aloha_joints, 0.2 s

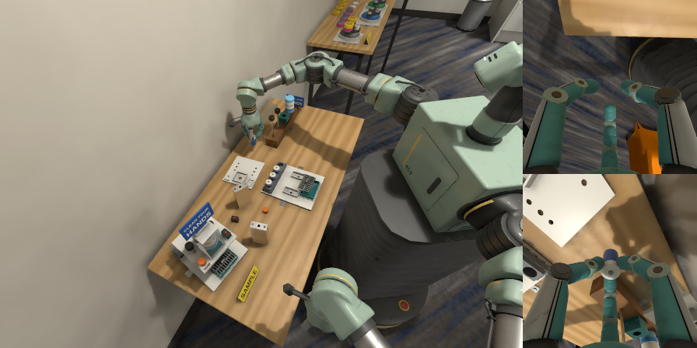R joints 91 55 -103 68 -113 93 -99, 553 -472 95, 1 0 -100, -13 -99 -1, 20, tips 0 -17 146, 16 9 146, -16 9 147. L joints 90 57 -92 120 -125 107 -61, 420 272 141, 0 0 -100, 0 -100 0, 34, tips 0 25 147, 22 -12 147, -22 -13 147. Torso joints 305. Base. Camera 527 361 884, 0 -61 -79, -99 9 -7
[1.570, 0.998, -1.607, 2.102, -2.186, 1.866, -1.060, 0.24, 0.000, 0.025, 0.147, 0.022, -0.012, 0.147, -0.022, -0.013, 0.147, 1.582, 0.962, -1.792, 1.179, -1.970, 1.631, -1.725, 0.14, 0.000, -0.017, 0.146, 0.016, 0.009, 0.146, -0.016, 0.009, 0.147, 0.305, 0.000, 0.000, 0.000]

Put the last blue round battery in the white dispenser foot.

[1.570, 0.998, -1.607, 2.101, -2.186, 1.866, -1.060, 0.24, 0.000, 0.025, 0.147, 0.022, -0.012, 0.147, -0.022, -0.013, 0.147, 1.660, 1.052, -1.813, 1.561, -2.039, 1.679, -1.660, 0.04, 0.000, -0.002, 0.139, -0.002, -0.001, 0.136, 0.004, -0.002, 0.135, 0.305, 0.000, 0.000, 0.000]
